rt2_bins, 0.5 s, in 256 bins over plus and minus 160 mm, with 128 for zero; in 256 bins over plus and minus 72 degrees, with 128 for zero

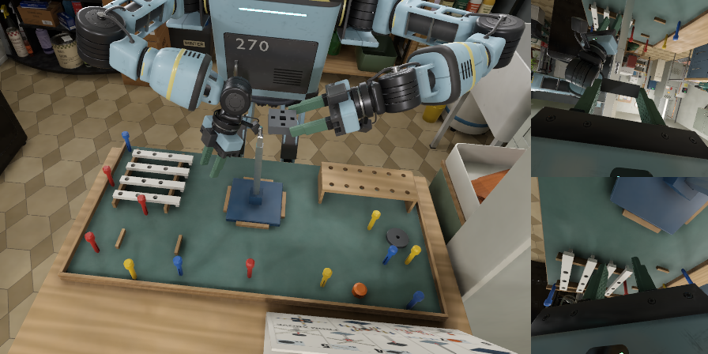R 438 -120 942, 23 -29 -93, 77 64 -1, 40. L 472 76 1150, 7 -91 -41, 100 8 1, 57. Base. Camera 1061 30 1630, -66 -1 -75, -8 99 7

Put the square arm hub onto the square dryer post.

0 140 75 113 151 146 77 162 125 97 123 128 128 123 152 128 128 128
